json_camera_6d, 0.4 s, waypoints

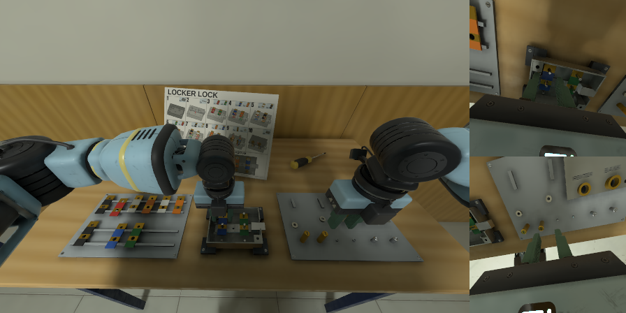R 242 149 354, 0 76 64, 100 0 1, 29. L -35 164 430, 0 77 64, 100 1 -1, 32. Base. Head 0 40. Camera 444, 0 -77 -64
{"right": {"position": [0.242, 0.149, 0.354], "rotation": [-0.008, -0.644, 0.765, 1.000, -0.004, 0.007], "gripper": 0.029}, "left": {"position": [-0.035, 0.164, 0.430], "rotation": [0.010, -0.640, 0.768, 1.000, 0.008, -0.006], "gripper": 0.032}, "base": [0.000, 0.000, 0.000], "head": [0.001, 0.699]}

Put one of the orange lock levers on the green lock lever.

{"right": {"position": [0.242, 0.149, 0.354], "rotation": [-0.008, -0.644, 0.765, 1.000, -0.004, 0.007], "gripper": 0.029}, "left": {"position": [-0.065, 0.136, 0.425], "rotation": [0.010, -0.639, 0.770, 1.000, 0.009, -0.005], "gripper": 0.034}, "base": [0.000, 0.000, 0.000], "head": [0.002, 0.699]}
